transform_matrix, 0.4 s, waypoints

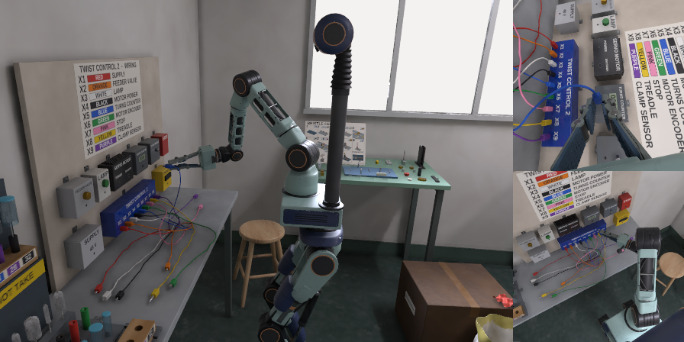R 581 -95 263, 87 48 -12, 3 18 98, 15. Base. Camera 44 1430 744, 11 -95 -30, -99 -12 2
matrix: -0.492 0.034 0.870 0.581 0.859 0.184 0.479 -0.095 -0.143 0.982 -0.120 0.263; gripper: 0.015
base: 0.000 0.000 0.000

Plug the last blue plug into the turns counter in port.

matrix: -0.605 0.002 0.796 0.638 0.795 0.035 0.605 -0.087 -0.027 0.999 -0.023 0.262; gripper: 0.000
